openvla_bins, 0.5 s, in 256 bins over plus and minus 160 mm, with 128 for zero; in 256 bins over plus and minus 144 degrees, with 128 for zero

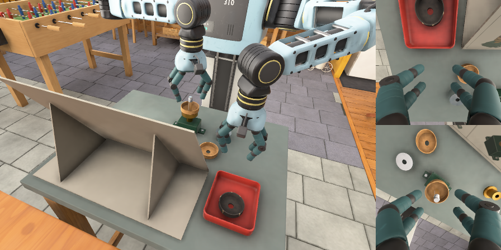R 5 -96 630, -3 77 63, -97 12 -20, 56, tips 18 -36 131, 19 36 131, -19 36 131, -19 -36 131. L 131 58 538, -3 79 62, -93 -25 27, 48, tips 18 32 131, 19 -32 131, -19 -32 131, -19 32 131. Base. Camera 458, 3 -78 -63

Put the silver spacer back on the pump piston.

48 129 134 128 128 128 88 128 131 128 128 124 128 128 125 128 128 132 128 118 86 190 128 128 128 109 128 128 128 128 128 128 128 128 128 128 128 128 128 128 128
